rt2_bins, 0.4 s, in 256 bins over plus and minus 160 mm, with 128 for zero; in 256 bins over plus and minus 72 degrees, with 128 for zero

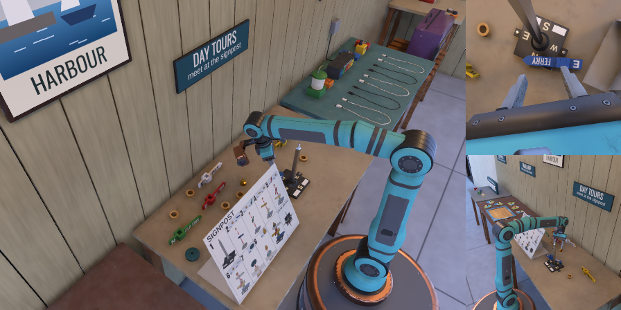R 575 38 141, -32 -24 -92, -59 80 0, 60. Base. Camera 93 991 1203, 42 -58 -70, -79 -61 2

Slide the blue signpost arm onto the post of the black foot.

0 117 150 92 112 152 104 117 128 128 128
